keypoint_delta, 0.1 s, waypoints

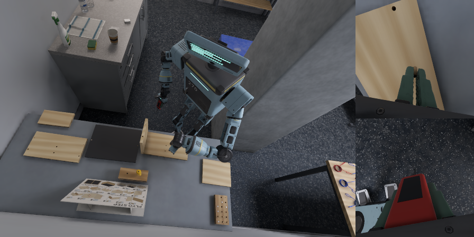R 42 1509 987, -20 97 -17, -64 1 77, 42. L 162 1203 398, 1 100 -1, -59 -1 -81, 6. Base. Camera 2058, 13 87 48, 99 -15 0

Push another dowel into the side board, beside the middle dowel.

R501499500492501508505500493 L447515555505501508498500498 B500500500
